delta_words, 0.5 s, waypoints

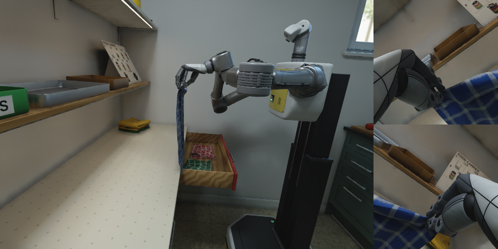R -7 86 1295, -47 88 3, -88 -47 4, 0, tips 17 40 134, 25 54 136, 6 53 135, -11 51 132. L -23 85 1013, -47 88 4, 88 47 -8, 0, tips 17 -43 134, 26 -56 135, 6 -55 135, -11 -51 132. Base. Camera 1313, 2 26 97, 100 -7 0

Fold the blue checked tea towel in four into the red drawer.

R left 29 down 2t501512496i498493497m500497499r500500500 L left 26 down 1 ccw 1t501491497i498507497m500503499r500499500
